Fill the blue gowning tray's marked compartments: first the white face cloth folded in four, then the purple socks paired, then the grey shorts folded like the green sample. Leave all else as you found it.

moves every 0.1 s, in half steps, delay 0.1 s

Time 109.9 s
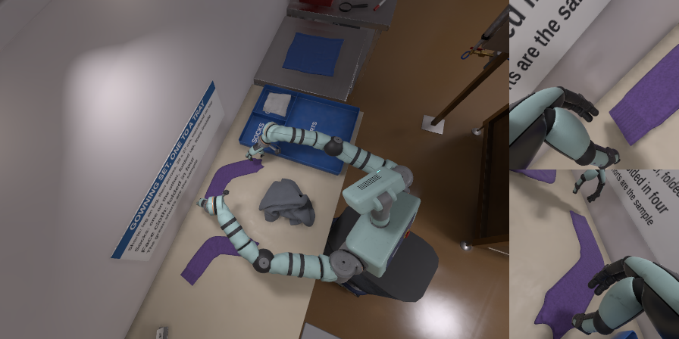C566 R476779388501600499403501475039t512514604i518565605m503564605e568750380 L418783331502600499594498466050t513492605i517428606m504430605e488753270

R505500497e492512484 Lt501479497i500515498m500506499
Re495516489 Lt500499500i500502500m500501500
Lt500506500i500496500
R502514499 L498508510t499508501i500495501m500500501
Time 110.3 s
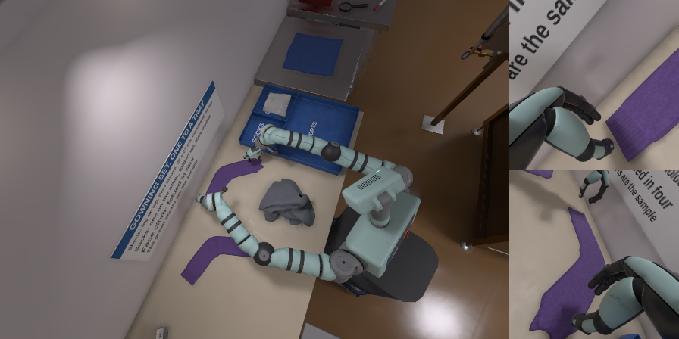C566 R475780388500600499403500476039t512514604i518565605m503564605e567752379 L417783332501600499594499465034t513482604i517437605m504434605e488754270

R495542498503502501500e482496458 L488528530500504500500m500501500
R495556498e489514472 L486540531500506500500i500501500
R501556497500502500500e493526490 L497542517501504502500
R504544498e500532504 L504540505501502502500
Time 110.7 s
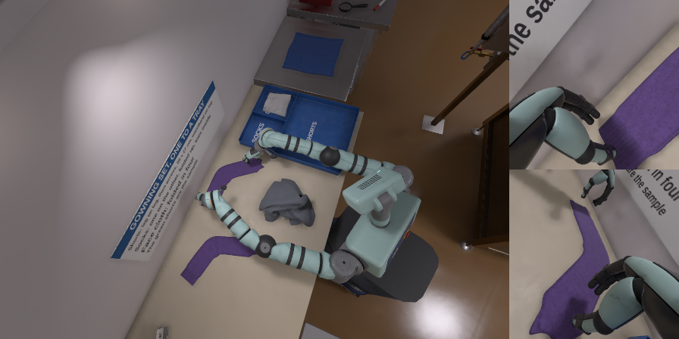C566 R472790388500600500403500477039t512514604i518565605m503564605e564754373 L414790337501600499593499463041t513488605i517434605m504434605e490757278

R507532497e503534512 L505532497
R512522497e503528512 L505522497
Re503512505
L508498498
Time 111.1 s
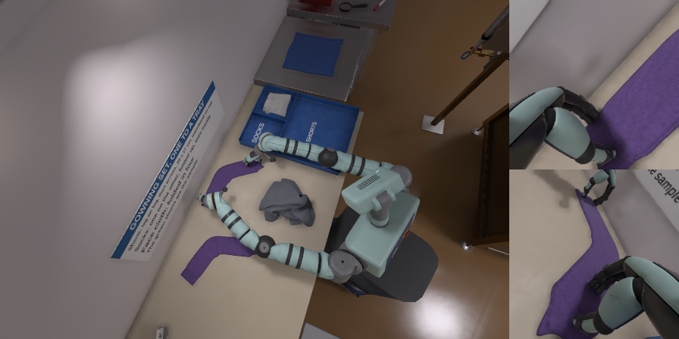C566 R472797388500600500403500477039t512514604i518565605m503564605e564759375 L413797338501600500593499462040t512487605i517434605m504434605e489760277

hold
R510498497
hold
hold
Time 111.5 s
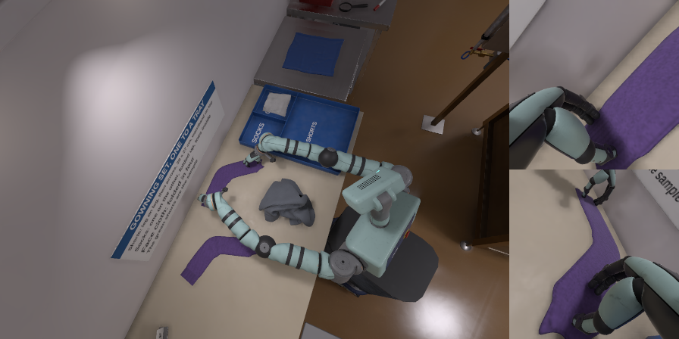C566 R472797388500600500403500477039t512514604i518565605m503564605e564758375 L414797338501600500593499462040t512487605i517434605m504434605e489760277

hold
hold
L508496498
L510496497
hold
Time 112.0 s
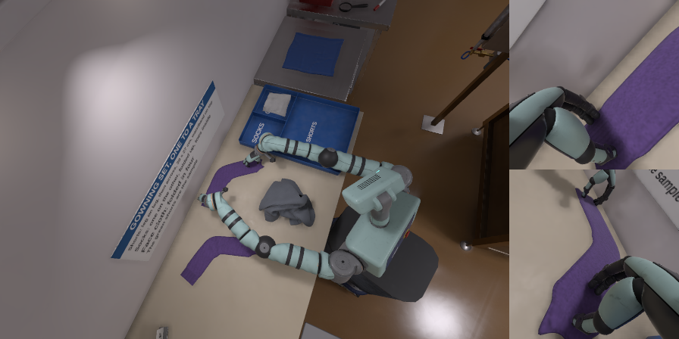C566 R472797388500600500403500477039t512514604i518565605m503564605e564758375 L414797338501600500593499462040t512487605i517434605m504434605e489760276

hold
hold
hold
R512500497 L505500497
R512502497
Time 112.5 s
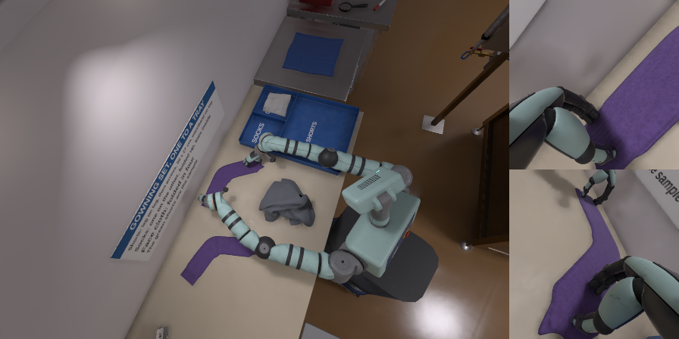C566 R472797388500600500403500477039t512514604i518565605m503564605e564759375 L414798337501600500593499462040t513487605i517434605m504434605e489760276

R511502499 L506498499
R511502499 L506500499
Lt500499499
R510502497
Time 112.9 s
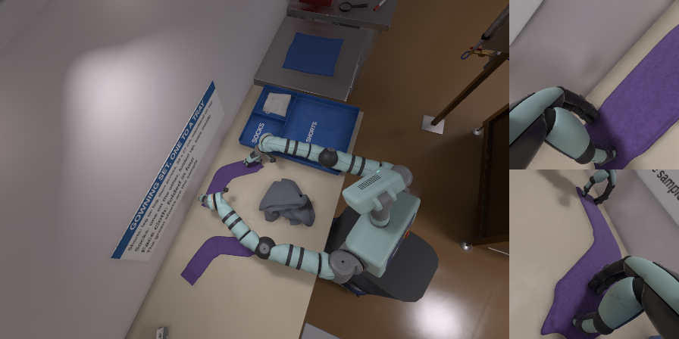C566 R472798388500600500403500477039t512514604i518565605m503564605e565760376 L414798337501600500593499462040t512487605i517434605m504434605e489760276

R510504497
Rm500500501 L504502500m499501500
Rt501501500i500500501
R508504498 Li501500500
